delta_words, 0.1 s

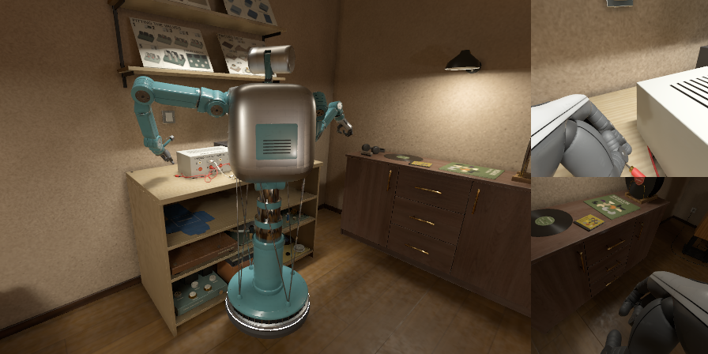R 538 247 1831, -5 85 53, 85 31 -43, 13, tips 17 27 106, 18 67 108, 7 43 74. L -530 365 1473, 44 81 38, 65 1 -76, 0, tips 21 -44 80, 17 -48 125, 6 -44 75. Base. Camera 1276, 0 29 96, 100 -1 0

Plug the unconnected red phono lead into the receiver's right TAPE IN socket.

R right 0t500501500i500500500m500501500 L right 12 down 11 away 1t500500500i500499500m500500500 B500500500
